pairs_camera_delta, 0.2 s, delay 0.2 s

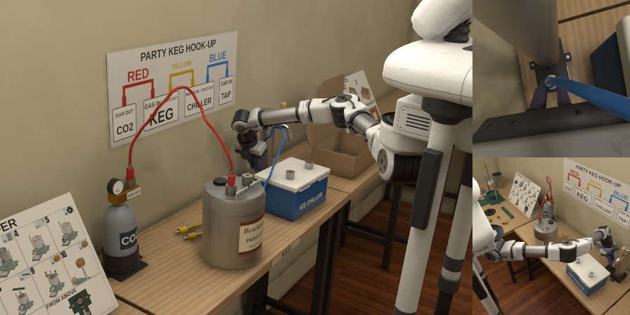R 72 29 1980, 23 67 70, 83 24 -50, 18. Base. Camera 828, 4 -93 -36

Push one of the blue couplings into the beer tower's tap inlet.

position x=-1 y=+12 z=+5 rotation rx=-0.3 ry=-0.1 rz=+0.0 grip=-18 | base forward=+0 left=+0 turn_left=+0.0
